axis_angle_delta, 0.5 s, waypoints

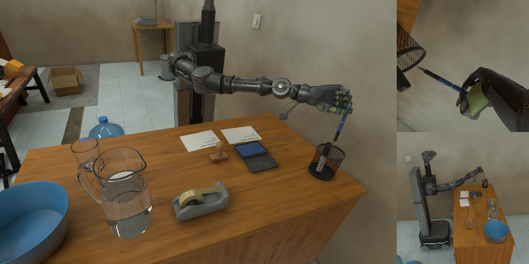R 720 208 227, 100 8 3, -7 100 -4, 1, tips 19 38 96, 22 60 96, 7 49 62, -12 47 56, -25 44 51. Camera 1099 -421 531, -77 29 -57, 33 94 4

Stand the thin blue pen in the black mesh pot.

position: 0.6 -0.3 -7.1; rotation: 0.49 0.87 -0.01 6.8; gripper: 0.0; thumb: 0.1 0.6 -0.3; index: 0.1 -0.5 -0.2; middle: 0.0 0.0 0.1; ring: 0.0 0.0 0.0; little: 0.0 0.0 0.0
